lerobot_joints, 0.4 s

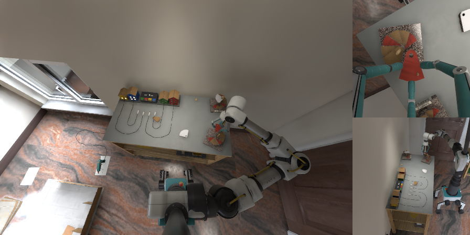R joints 102 72 -77 127 102 -103 32, 476 -326 163, 0 0 -100, 91 42 1, 39, tips 0 -26 199, 24 13 199, -21 13 199. Torso joints 262. Base. Camera 141 -11 967, 46 0 -89, -2 -100 -1
{"j1.pos": 101.8, "j2.pos": 71.8, "j3.pos": -77.2, "j4.pos": 127.4, "j5.pos": 101.9, "j6.pos": -102.8, "j7.pos": 32.5, "grip.pos": 22, "thumb_x.pos": 0.0, "thumb_y.pos": -26.1, "thumb_z.pos": 198.8, "index_x.pos": 24.1, "index_y.pos": 13.4, "index_z.pos": 199.2, "middle_x.pos": -20.8, "middle_y.pos": 12.8, "middle_z.pos": 198.8, "t1.pos": 262.1, "forward.pos": 0.0, "left.pos": 0.0, "turn_left.pos": 0.0}

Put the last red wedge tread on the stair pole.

{"j1.pos": 101.3, "j2.pos": 73.6, "j3.pos": -77.1, "j4.pos": 127.8, "j5.pos": 101.6, "j6.pos": -103.1, "j7.pos": 31.1, "grip.pos": 14, "thumb_x.pos": 0.0, "thumb_y.pos": -16.5, "thumb_z.pos": 196.4, "index_x.pos": 11.4, "index_y.pos": 4.2, "index_z.pos": 195.2, "middle_x.pos": -9.5, "middle_y.pos": 6.3, "middle_z.pos": 195.7, "t1.pos": 262.1, "forward.pos": 0.0, "left.pos": 0.1, "turn_left.pos": 0.0}
